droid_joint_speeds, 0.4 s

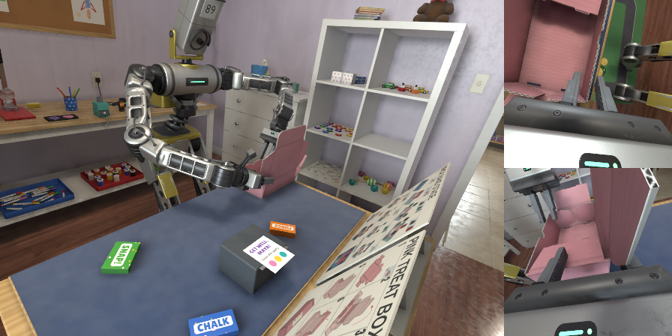R joints 54 29 -60 60 -48 65 -90, 536 -52 85, -1 95 -30, 100 1 0, 74. L joints 89 50 -105 106 -74 50 -42, 425 113 78, 0 -51 -86, -100 -3 2, 26. Torso joints 342. Base. Camera 1021 -754 494, -55 73 -41, 76 64 11

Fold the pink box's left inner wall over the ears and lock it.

[0.00, 0.00, 0.00, -0.01, 0.00, 0.01, 0.00, 0.33, -0.11, 0.85, 0.16, 0.11, 0.74, 0.21, 0.07, 0.77, 0.000, 0.000, 0.000, 0.000]
